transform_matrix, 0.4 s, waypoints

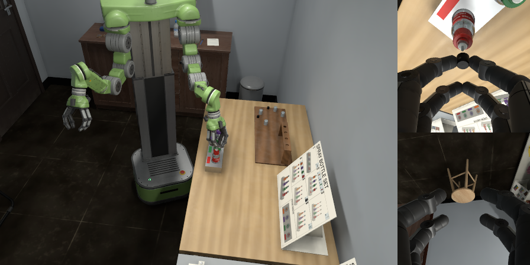R 522 -470 288, 43 -26 -87, 52 85 0, 40, tips 18 -28 146, 18 28 147, -18 28 146, -18 -28 146. L 697 178 168, 33 10 -94, -29 96 0, 11, tips 19 12 147, 18 -15 147, -18 -8 146, -18 5 146. Base. Camera 1798 -292 1254, -72 24 -65, 30 95 2
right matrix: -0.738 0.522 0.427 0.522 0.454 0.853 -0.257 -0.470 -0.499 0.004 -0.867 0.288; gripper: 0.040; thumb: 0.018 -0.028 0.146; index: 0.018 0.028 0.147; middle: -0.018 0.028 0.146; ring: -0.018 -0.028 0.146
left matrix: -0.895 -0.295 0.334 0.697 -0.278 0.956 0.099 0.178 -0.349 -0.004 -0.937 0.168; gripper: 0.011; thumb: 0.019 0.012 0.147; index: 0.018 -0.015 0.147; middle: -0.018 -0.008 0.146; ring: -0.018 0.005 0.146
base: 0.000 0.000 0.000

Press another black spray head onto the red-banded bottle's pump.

right matrix: -0.739 0.522 0.427 0.522 0.454 0.853 -0.257 -0.470 -0.499 0.004 -0.867 0.288
left matrix: -0.911 -0.295 0.287 0.698 -0.277 0.956 0.102 0.178 -0.304 0.014 -0.952 0.155; gripper: 0.000; thumb: 0.019 0.000 0.142; index: 0.018 0.002 0.140; middle: -0.018 0.007 0.139; ring: -0.018 -0.010 0.138
